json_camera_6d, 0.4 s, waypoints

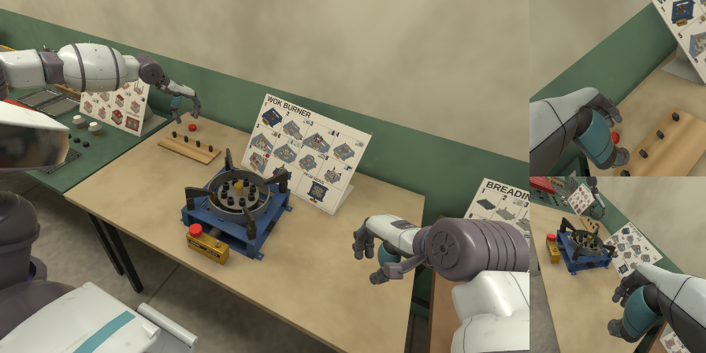R 221 183 601, -6 74 67, -13 -67 73, 36, tips 21 30 153, 34 86 154, 9 87 154. L -328 -252 1203, -6 74 67, -69 45 -56, 54, tips 21 -21 153, 33 -95 155, 9 -95 155. Base. Camera 768, 6 -73 -68
{"right": {"position": [0.221, 0.183, 0.601], "rotation": [-0.990, 0.041, -0.137, -0.130, -0.669, 0.732], "gripper": 0.036, "thumb": [0.021, 0.030, 0.153], "index": [0.034, 0.086, 0.154], "middle": [0.009, 0.087, 0.154]}, "left": {"position": [-0.328, -0.252, 1.203], "rotation": [0.721, 0.499, -0.480, -0.690, 0.453, -0.565], "gripper": 0.054, "thumb": [0.021, -0.021, 0.153], "index": [0.033, -0.095, 0.155], "middle": [0.009, -0.095, 0.155]}, "base": [0.000, 0.000, 0.000]}

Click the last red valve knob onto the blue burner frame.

{"right": {"position": [0.221, 0.184, 0.601], "rotation": [-0.990, 0.040, -0.139, -0.130, -0.669, 0.732], "gripper": 0.036, "thumb": [0.021, 0.030, 0.153], "index": [0.034, 0.085, 0.154], "middle": [0.009, 0.087, 0.154]}, "left": {"position": [-0.342, -0.258, 1.309], "rotation": [0.882, 0.361, -0.302, -0.466, 0.582, -0.667], "gripper": 0.055, "thumb": [0.021, -0.021, 0.153], "index": [0.033, -0.095, 0.155], "middle": [0.009, -0.096, 0.154]}, "base": [0.000, 0.000, 0.000]}
